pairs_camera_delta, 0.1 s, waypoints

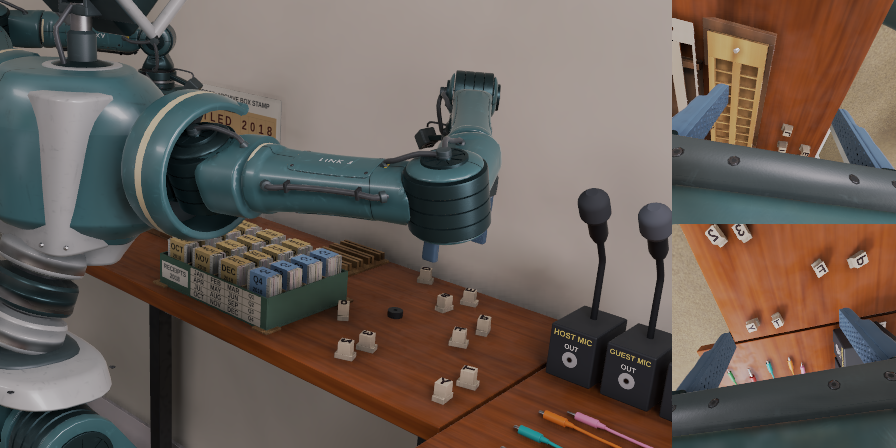R 167 27 1230, -7 95 31, 67 -19 72, 110. L -340 -140 1670, -7 95 30, -67 18 -72, 110. Base. Camera 1377, 5 -95 -30

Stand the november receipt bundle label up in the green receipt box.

done
